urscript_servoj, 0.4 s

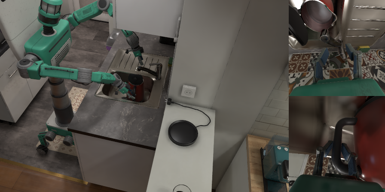R joints 90 -8 47 68 48 46 -74, 657 38 -29, 70 7 -71, -11 99 0, 24. L joints 126 12 32 82 -63 -49 66, 661 225 187, 33 14 -93, -30 95 4, 50. Torso joints 414. Base. Camera 1034 -1369 1480, -14 68 -72, 97 26 5
servoj([1.5670, -0.1429, 0.8150, 1.1837, 0.8297, 0.8031, -1.2856]) # right
rq_move(202) # right
servoj([2.2044, 0.2161, 0.5637, 1.4234, -1.0985, -0.8591, 1.1556]) # left
rq_move(145) # left
set_torso([0.414])
set_base([0.000, 0.000, 0.0000])

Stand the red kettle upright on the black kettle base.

servoj([1.5680, -0.1417, 0.8158, 1.1854, 0.8284, 0.8023, -1.2840]) # right
rq_move(253) # right
servoj([2.2000, 0.3331, 0.6633, 1.5155, -1.0054, -0.9647, 0.8947]) # left
set_base([0.000, 0.000, 0.0001])
